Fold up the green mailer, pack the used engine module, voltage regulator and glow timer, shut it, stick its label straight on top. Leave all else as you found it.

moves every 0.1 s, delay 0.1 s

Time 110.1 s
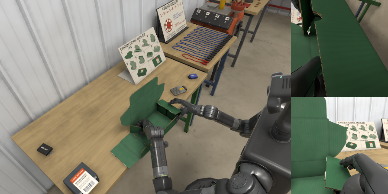C545 R544730448424565500472467590096t516488623i521604625m504606625r487607621l472604602e658746421 L491745419434574516467491406000t515463624i520450625m505452624r488456620l473452609e524725317

R505508508485501510500e513500495
R497506503491493506500e513494512
R491504499499489505500t499502500e512492519
R488501493505488507500
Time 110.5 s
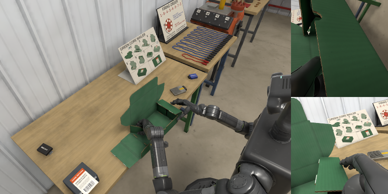C545 R545732449416553486470478593096t515488623i521604625m504606625r487607622l472604602e664745423 L491745419434574516467490406000t515463624i520450625m505452624r488456620l473452609e524725317

R486501489508489508500t500503500
R486501488507490507500
R488502490505493505500t501503501m500499501
R493502495502496503500t501503501
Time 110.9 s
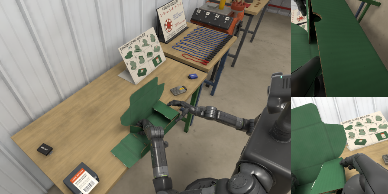C545 R540732444414546479461466586096t515490622i521604625m503608624r487607622l472604602e665744425 L491745419434574516467490406000t515463624i520450625m505452624r488456620l473452609e524725317

hold
R497501499t501503501m501497501
Rm502496502
Rt501502501
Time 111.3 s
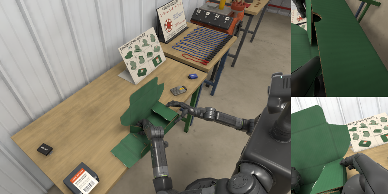C545 R540732444413545479461465585096t515490623i521604625m503609625r487607622l472604602e665744425 L491745419434574516467490406000t515463624i520450625m505452624r488456620l473452609e524725317

Rm502495501
Rt501502500m502495501
Rm502495501
Rt501502500m502494501
Rt501503501
Rt501502500m501493501
